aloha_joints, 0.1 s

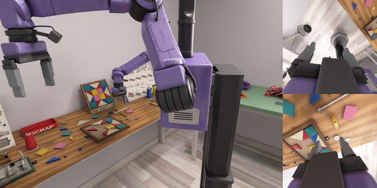R joints 118 57 43 105 78 76 -116, 491 -308 121, 1 0 -100, -72 -70 -1, 64. L joints 164 -17 -36 93 54 -101 -4, 450 363 450, 0 0 -100, 0 -100 0, 94. Torso joints 836. Base. Camera 35 736 577, 26 -91 -33, -97 -26 -5
[2.870, -0.293, -0.622, 1.626, 0.941, -1.764, -0.068, 1.00, 2.068, 0.999, 0.752, 1.827, 1.367, 1.327, -2.031, 0.68, 0.836, 0.000, 0.000, 0.000]

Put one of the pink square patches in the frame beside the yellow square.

[2.870, -0.293, -0.622, 1.626, 0.940, -1.763, -0.068, 1.00, 2.152, 1.160, 0.673, 1.813, 1.311, 1.391, -1.967, 0.68, 0.836, 0.000, 0.000, 0.000]
